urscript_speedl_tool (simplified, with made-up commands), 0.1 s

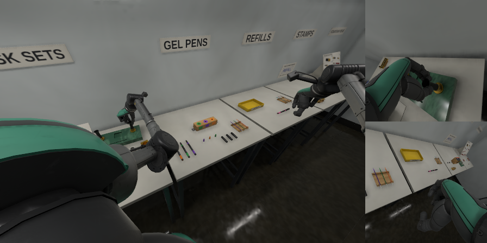R 486 313 446, 0 100 -1, 50 0 87, 26, tips 16 19 107, 16 76 108, 6 43 75, -10 40 66, -22 39 60. L -338 481 595, -3 100 1, 93 3 -36, 12, tips 15 -32 124, 24 -58 125, 7 -60 125, -10 -42 59, -22 -41 54. Base. Head 35 38. Camera 580, -1 63 78, 100 2 0

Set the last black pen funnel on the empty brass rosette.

right: speedl(in_tool([0.000, 0.000, 0.000, 0.00, 0.00, 0.00]), a=5)
right: rq_move(184)
right: set_thumb([0.000, 0.000, 0.000])
right: set_index([0.000, 0.000, 0.000])
right: set_middle([0.000, 0.000, 0.000])
right: set_ring([0.000, 0.000, 0.000])
right: set_little([0.000, 0.000, 0.000])
left: speedl(in_tool([0.003, -0.002, 0.009, 0.00, 0.00, 0.00]), a=5)
left: rq_move(255)
left: set_thumb([0.000, 0.000, 0.000])
left: set_index([0.000, 0.000, 0.000])
left: set_middle([0.000, 0.000, 0.000])
left: set_ring([0.000, 0.000, 0.000])
left: set_little([0.000, 0.000, 0.000])
set_base([0.000, 0.000, 0.00])
set_head([0.00, 0.00])
